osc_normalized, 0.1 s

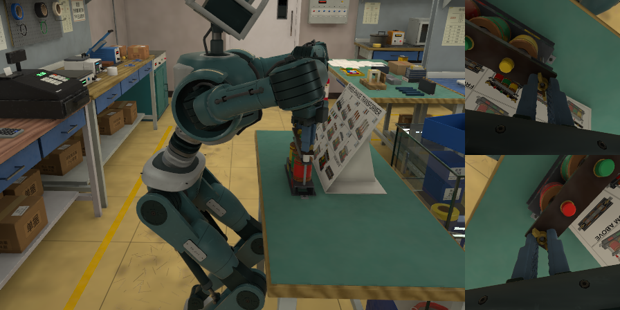R 308 -123 148, 0 0 -100, 51 86 0, 13. L 277 69 151, -1 0 -100, -44 90 1, 13. Base. Camera 279 -1149 525, -16 91 -37, 98 17 0

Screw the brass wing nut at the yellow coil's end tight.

[0.000, 0.000, 0.000, -0.001, 0.000, -0.332, 0.85, 0.000, 0.000, 0.000, -0.003, -0.001, -0.325, 0.85, 0.000, 0.000, 0.000]
